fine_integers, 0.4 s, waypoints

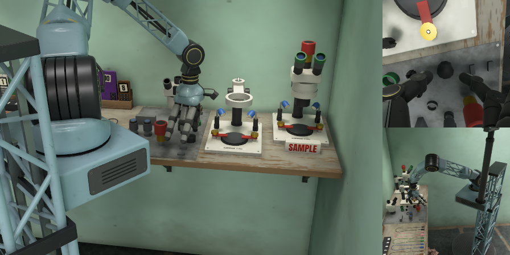R 655 271 55, 0 0 -100, -92 -39 0, 51, tips 0 -38 176, 30 125 157, 0 36 178, -30 124 157. Base. Camera -305 -753 717, 62 66 -43, 73 -69 -1
65511,27057,5482,26151,-17407,1,5094,0,-3823,17575,3034,12471,15679,0,3601,17834,-3034,12438,15700,0,0,0

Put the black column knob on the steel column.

65414,27085,2354,26155,-17414,1,5087,0,-3857,17577,3034,12470,15721,0,3654,17777,-3034,12442,15695,23,1,2
